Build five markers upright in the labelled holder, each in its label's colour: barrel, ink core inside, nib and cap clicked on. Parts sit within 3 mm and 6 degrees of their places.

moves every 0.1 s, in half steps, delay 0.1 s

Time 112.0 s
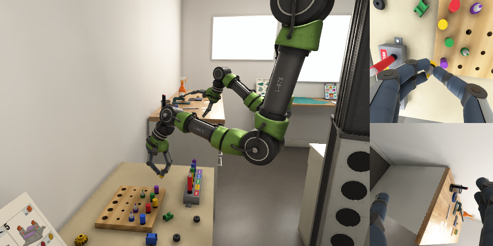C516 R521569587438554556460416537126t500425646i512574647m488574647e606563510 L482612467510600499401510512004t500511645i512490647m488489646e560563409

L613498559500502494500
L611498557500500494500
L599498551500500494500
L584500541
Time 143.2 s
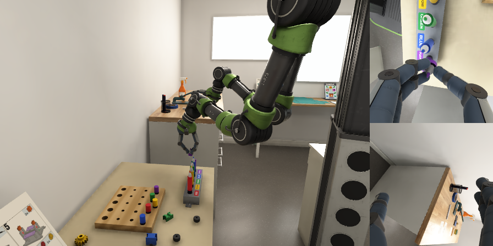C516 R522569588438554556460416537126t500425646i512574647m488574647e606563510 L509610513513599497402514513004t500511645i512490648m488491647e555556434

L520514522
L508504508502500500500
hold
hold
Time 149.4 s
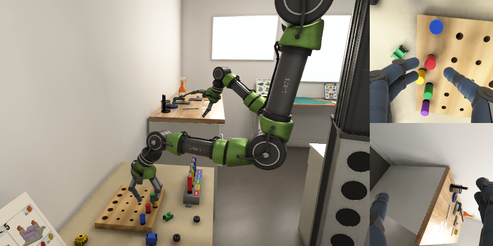C516 R521569587438554556460416537126t500425646i512574647m488574647e606563510 L466628440506600499401506511036t500527645i512474647m488473646e560563405

L502500500
hold
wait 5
L504522500t500492500i500508500m500508500
L504544500t500489500i500512500m500511500
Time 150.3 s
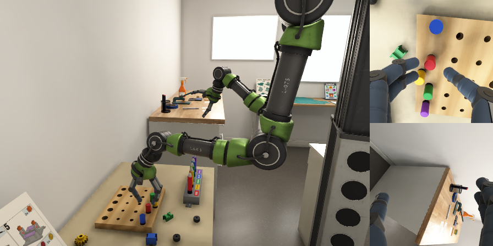C516 R521569587438554556460416537126t500425646i512574647m488574647e606563510 L466628440506600499401506511036t500527645i512474647m488474646e560563405

L504554500t500488500i500512500m500512500
L502546500t500498500i500501500m500501500
L502528500t500493497i500506498m500506498
L502514500t500497500i500504500m500503500
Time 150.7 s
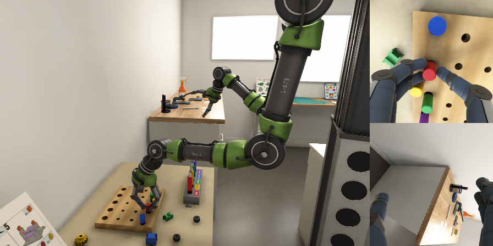C516 R521569587438554556460416537126t500425646i512574647m488574647e606563510 L466636440506600499401506511016t500517645i512483647m488483646e559563405

hold
Lt500498500i500502500m500502500
Lt500488494i500509496m500510496
Lt500478488i500516492m500517492
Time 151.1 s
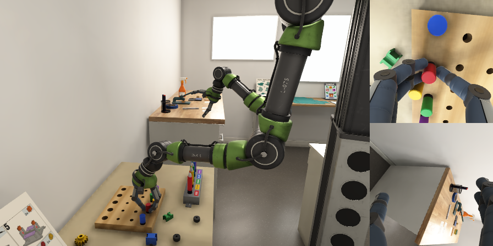C516 R522569587438554556460416537126t500425646i512574647m488574647e606563510 L466637440506600499401506511010t500514645i512487646m488486646e559563406

hold
Lt500481491m500517493
L502484498i500515493
L502460498m500518492
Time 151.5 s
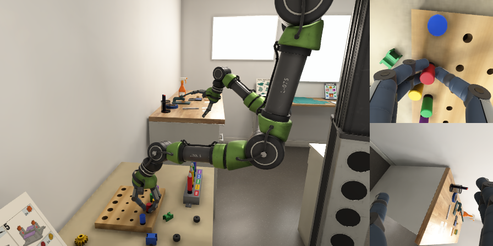C516 R521569587438554556460416537126t500425646i512574647m488574647e606563510 L467637440506600499401506511008t500512643i512488646m488486646e559563406

L506428502
L514398508
L528382520
L548380533500502498500
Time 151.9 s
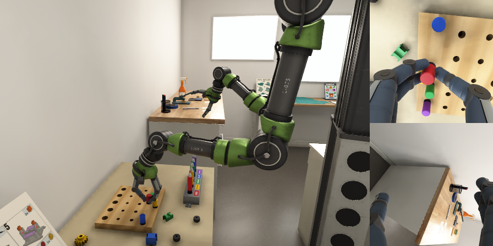C516 R521569587438554556460416537126t500425646i512574647m488574647e606563510 L468623442505600499401505511008t500512643i512488645m488486646e562563405

L567398547t500478489i500518492m500521491
L587420561500502496500
L601448569t500479489
L609470577500502496500m500521490
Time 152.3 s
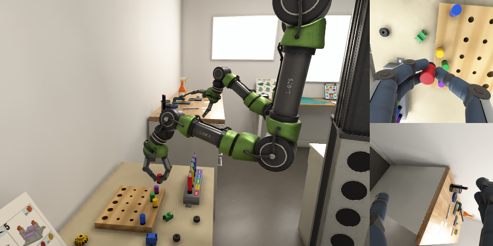C516 R522569587438554556460416537126t500425646i512574647m488574647e606563510 L478610449506600499401506512007t500512643i512488645m488486646e565563403

L613488577
L611496577
L601500569
L583500559
